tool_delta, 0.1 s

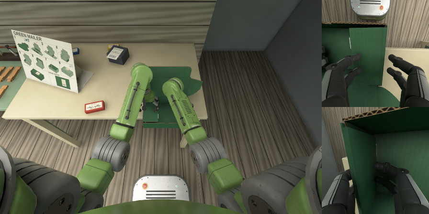R 145 737 398, 36 93 -1, -93 36 0, 4, tips 19 -17 146, 18 3 140, -18 4 140, -18 -17 146. L -74 668 399, 1 100 0, -100 1 0, 61, tips 18 38 147, 18 -40 146, -18 -41 146, -18 38 147. Base. Head 0 59. Camera 1557, 0 86 51, 100 0 0

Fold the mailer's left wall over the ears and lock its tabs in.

R500501503500500500496t500512495i500490495m500487493r500518493 L504501534500500500461t500481495i500528493m500529493r500472492 B500500500
